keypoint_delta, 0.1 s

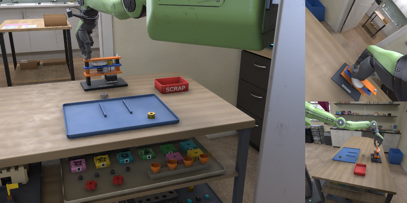R -250 256 1174, 13 99 -6, -52 11 85, 10, tips 14 29 124, 15 64 125, 7 44 67, -10 41 58. Base. Camera 1245, 0 36 93, 100 1 0

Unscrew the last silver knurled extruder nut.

R482506471534490567534488540t501510497i502488496m500500497r500500498 B500500500
